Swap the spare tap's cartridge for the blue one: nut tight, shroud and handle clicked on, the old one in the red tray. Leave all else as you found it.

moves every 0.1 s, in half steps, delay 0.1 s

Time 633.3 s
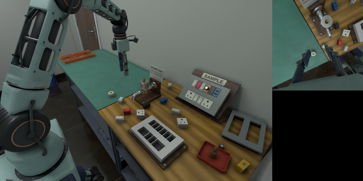C534 R476593440500600500541500409061e451497359

R417542517500488502500
R429562516500486502500
R445578513500486500500
R459588510500488500500
R476592505500488502500
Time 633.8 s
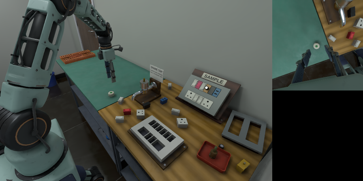C534 R456608444500600500552499414061e445499365

R486588503502486502500
R494568502502486500500
R498546500500488500500
R500524500
hold
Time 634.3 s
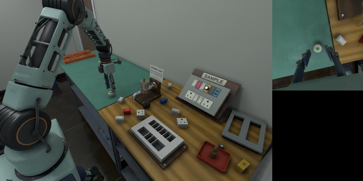C534 R453627444500600499561500421061e447506373

hold
hold
hold
R500520498
R498538498e509514513
R498544500e509518515
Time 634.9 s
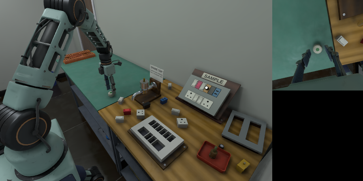C534 R453630444500600499561500421061e447507373

R500536500502500498500e505516512
R500522500e502508506
hold
hold
R500500500500500500460
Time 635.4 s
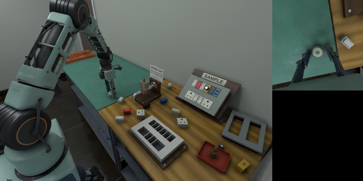C534 R453637444500600500561500421061e449510376

R500500500500500500460
R500500500500500500460
R500500500500500500460
R500500500500500500460
hold
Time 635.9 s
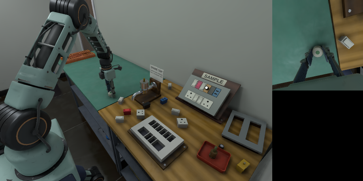C534 R453637444500600500561500421040e449510376

hold
hold
hold
hold
R500480500
R500456500
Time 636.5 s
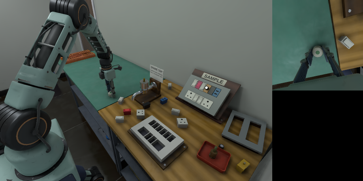C534 R453636444500600500561500421039e449510376

R502426500
R502406498
R506396498
R514394497
R530400494498500502500
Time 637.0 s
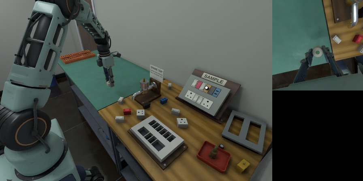C534 R454613444501600501561500421039e446501367

R547406491
R567426486
R585450483
R599476482
R605494482
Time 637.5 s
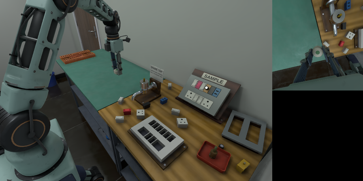C534 R472592441500600500562501421039e449496359

R607502480
R607504480
R605508480
R597512482
R573520486
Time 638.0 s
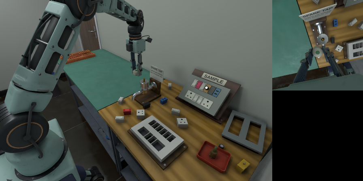C534 R501594435499600500561501421039e460501359

R543524493
R518516499
hold
hold
hold
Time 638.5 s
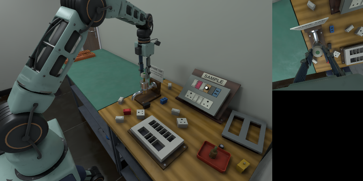C534 R510597434500600500561500421039e466506360

hold
R500502498
R498504498
R498506498
R500508500
R500510500
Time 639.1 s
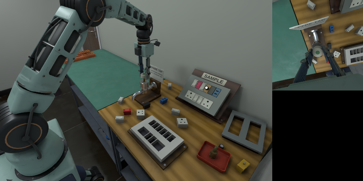C534 R509598433500600500561500421039e465505360

R500512500
R500512500
R500510500
R500510500
R500510500
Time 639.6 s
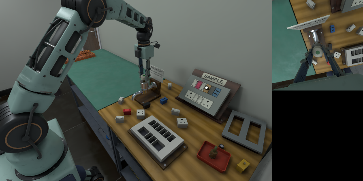C534 R509601433500600500561500421039e466506360

R500510500
R500510500
R500510500
R500516500
R500520500
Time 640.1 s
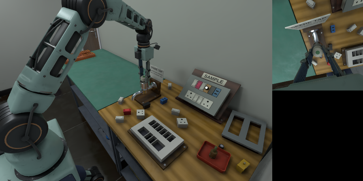C534 R509603433500600501561500421039e466506361

R500524500
R500526500
R500530500
hold
R500532500
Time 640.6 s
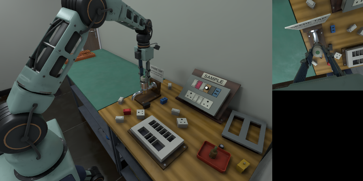C534 R509603433500600501561500421039e466507361

R502504502
hold
hold
hold
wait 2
R500500500
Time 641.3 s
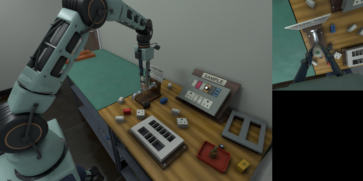C534 R509603433500600500561500421039e466507361

R500496500
hold
hold
R500496500500500500526
hold
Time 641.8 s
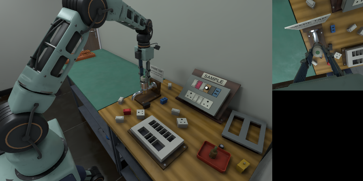C534 R509603433500600500561500421040e466506361

hold
hold
hold
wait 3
R500484500
R500466498
